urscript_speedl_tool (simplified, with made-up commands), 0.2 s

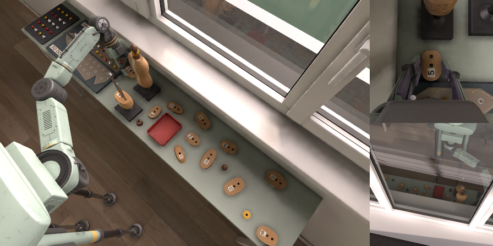R -300 959 718, 35 89 -29, -66 2 -75, 49. Base. Camera 1006, -2 92 40, 100 2 0

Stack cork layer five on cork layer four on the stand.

speedl(in_tool([0.001, -0.002, -0.120, 0.00, 0.00, 0.00]), a=5)
rq_move(163)
set_base([0.000, 0.000, 0.00])
